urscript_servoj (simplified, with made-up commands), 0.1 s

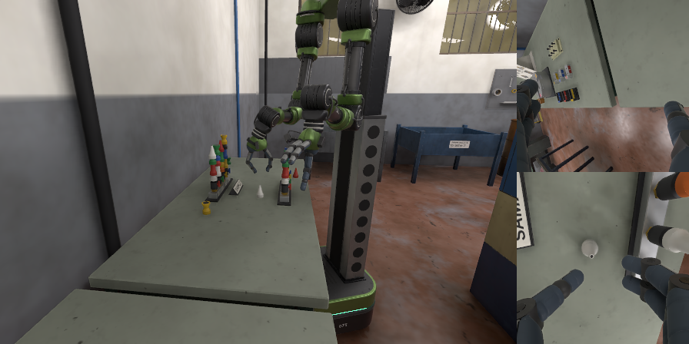R joints -47 9 86 -26 -79 -121, 410 96 134, -17 3 -99, -97 18 17, 40, tips 0 -29 146, 12 28 147, -12 28 147. L joints 43 -6 117 0 -105 0, 405 524 242, 52 49 -70, -52 -47 -71, 126, tips 0 75 145, 12 -74 147, -12 -74 147. Torso joints 800. Base. Camera 661 1187 462, -20 -93 -29, -98 21 0
right: servoj([-0.8265, 0.1515, 1.4978, -0.4543, -1.3708, -2.1036])
right: rq_move(175)
right: set_thumb([0.000, -0.029, 0.146])
right: set_index([0.012, 0.028, 0.147])
right: set_middle([-0.012, 0.028, 0.147])
left: servoj([0.7485, -0.1055, 2.0338, -0.0049, -1.8279, -0.0024])
left: rq_move(0)
left: set_thumb([0.000, 0.075, 0.145])
left: set_index([0.012, -0.074, 0.147])
left: set_middle([-0.012, -0.074, 0.147])
set_torso([0.800])
set_base([0.000, 0.000, 0.0000])

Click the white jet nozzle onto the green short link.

right: servoj([-0.8165, 0.1800, 1.3295, -0.4749, -1.2339, -2.0412])
right: rq_move(176)
right: set_index([0.012, 0.029, 0.147])
left: servoj([0.7485, -0.1064, 2.0347, -0.0048, -1.8275, -0.0022])
set_base([0.000, 0.000, -0.0001])
